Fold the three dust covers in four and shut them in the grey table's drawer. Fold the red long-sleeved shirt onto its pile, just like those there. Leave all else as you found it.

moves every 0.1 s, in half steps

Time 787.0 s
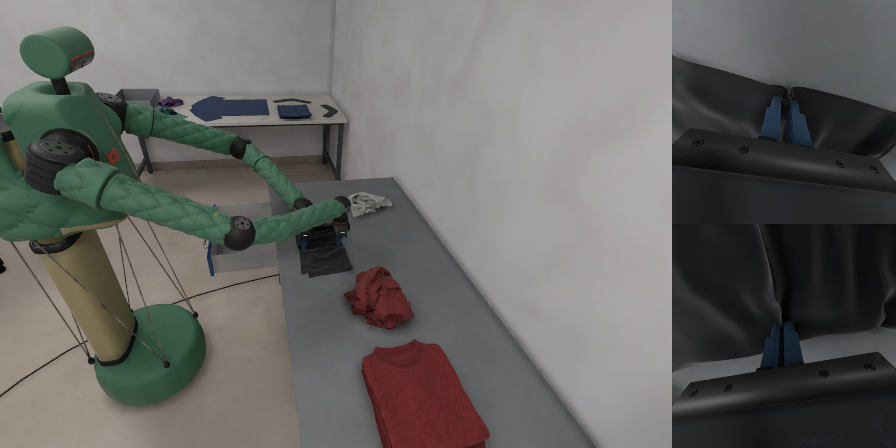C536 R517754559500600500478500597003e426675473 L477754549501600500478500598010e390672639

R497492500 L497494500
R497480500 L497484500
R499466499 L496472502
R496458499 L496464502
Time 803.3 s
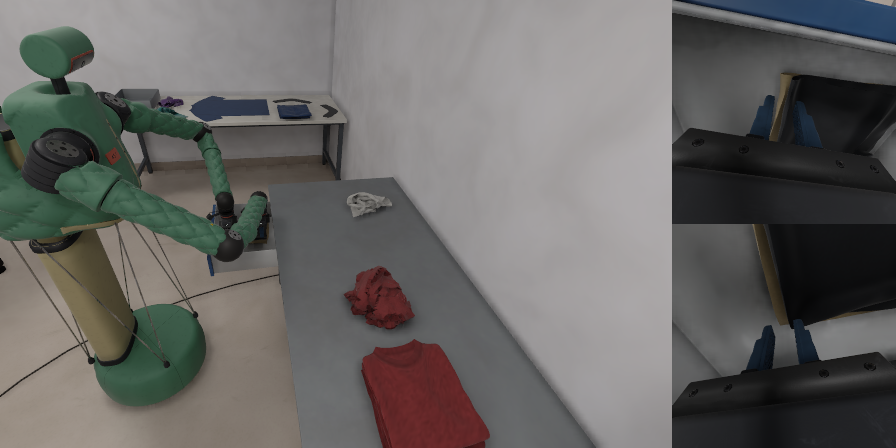C536 R418780606500600500484500599026e412698482 L377780599500600500484500599026e321681702

R501416487 L499418486e510472509
R498416496 L498416496
R499414499e521464503 L499414499
R499416499e522462506 L499416499
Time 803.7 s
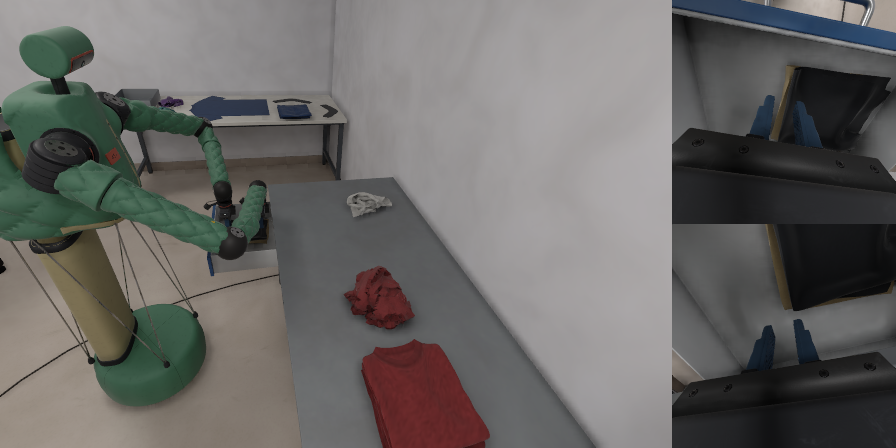C536 R418764604500600500484500599026e417692479 L377763597500600499484501599026e321675704

R500414497e520464505 L500414497
R500412497e517468505 L500414497
R500414497e517468505 L500416497
R499432499 L497434497
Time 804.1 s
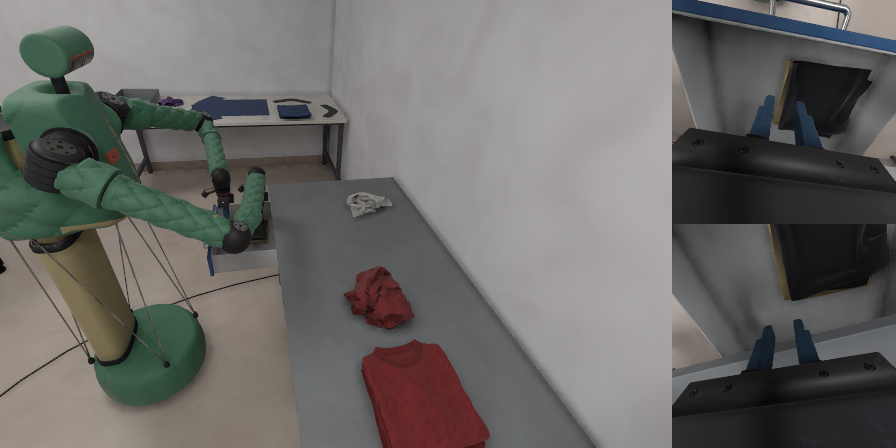C536 R418746604500600500484500599026e421684478 L377747597500600499484501599026e322668707

R497450500 L497448497
R499472499 L499472499
hold
hold
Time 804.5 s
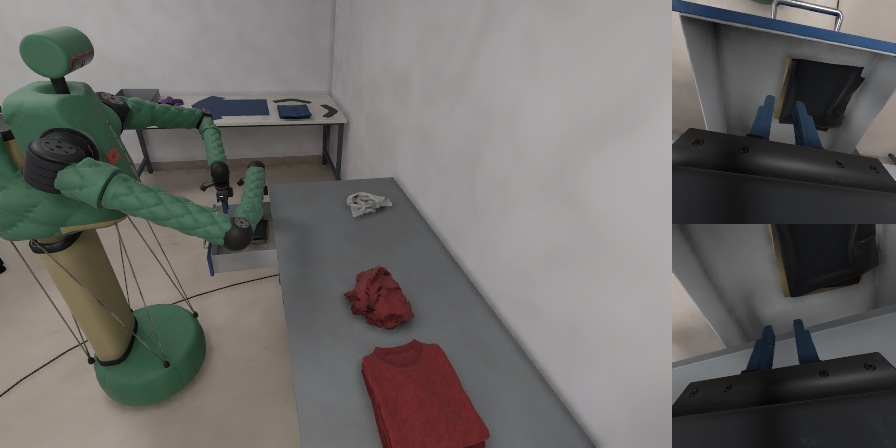C536 R418740605500600500484500599026e422682478 L377740597500600499484501599026e322665708

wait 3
R496498499
hold
L497498497
hold
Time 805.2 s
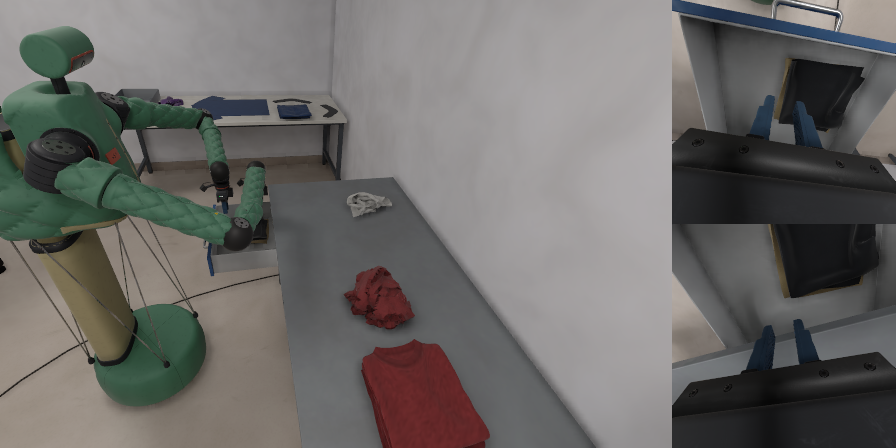C536 R418740605500600500484500599026e422682478 L377740597500600499484501599026e322665708

hold
hold
R509492490500502500500 L516490509501500499500
R522486482501504499503 L534482522501500496505
R538478472500504497500 L556470537503498494500
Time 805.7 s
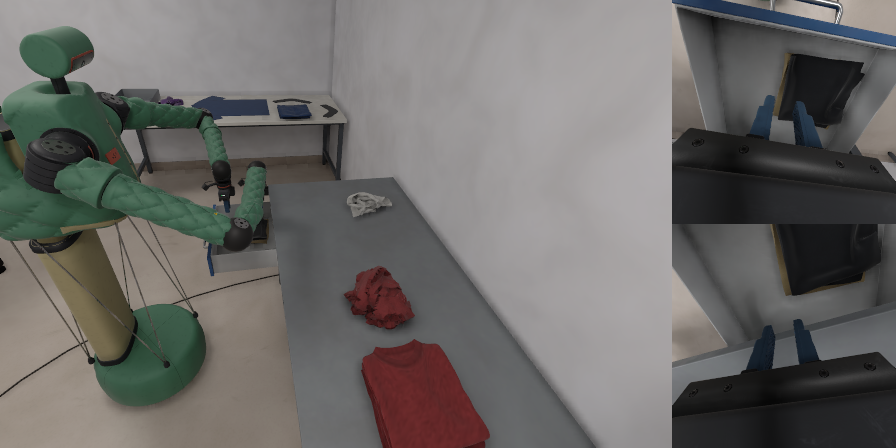C536 R420739603501600500485500599026e423681477 L381739599501600500484500599026e322664709

R549474466501504496505 L569464543502500491508e502466510
R557470463501506496500 L579460549502500491500
R556470461501506496500 L581460551502500491503
R556470461501506496500 L579460552504500490500
